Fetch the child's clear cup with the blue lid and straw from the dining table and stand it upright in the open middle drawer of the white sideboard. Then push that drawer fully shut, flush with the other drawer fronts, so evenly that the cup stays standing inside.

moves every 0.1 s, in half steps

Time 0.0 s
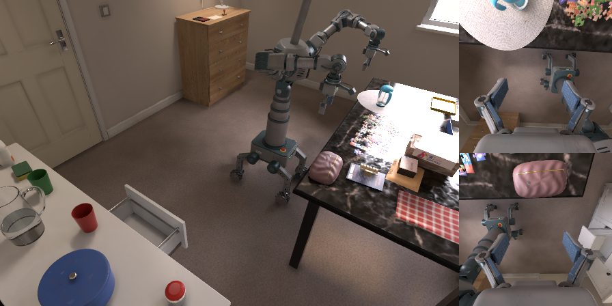C539 R616664540500600500445500417096e543623571 L732680702500600499444500417096e703622778

R500496502 L500498502
L517500497500508500500
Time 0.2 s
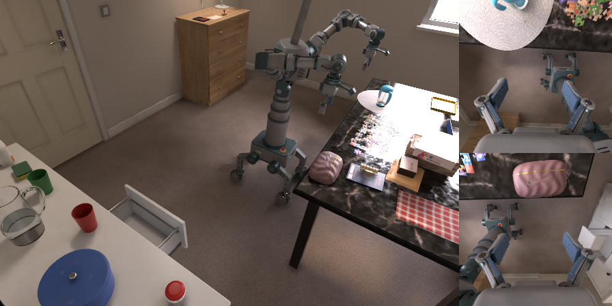C539 R617664540500600500445500417096e543622571 L732680702500600499443500418096e703622778

L545506490500522500500
L566510484500530500500
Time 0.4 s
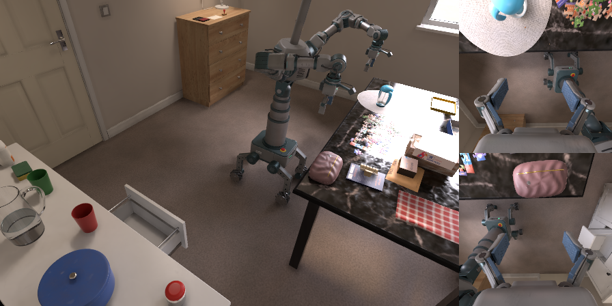C539 R616664540500600500445500417096e543622571 L738681701500600500435499424096e705622775

L577512482500534500500
R497498504 L577512482500536498500
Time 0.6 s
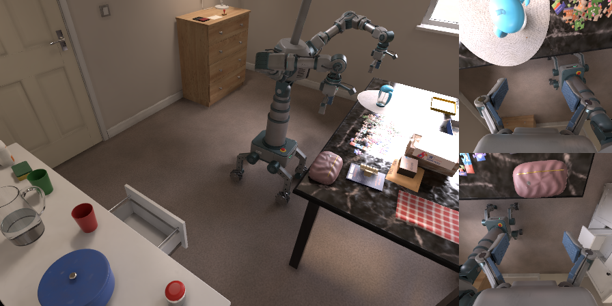C539 R617664539499600500445500417096e543622571 L747682698499600500426499433096e708622770

L577510482500536498500
L577510482500536498500
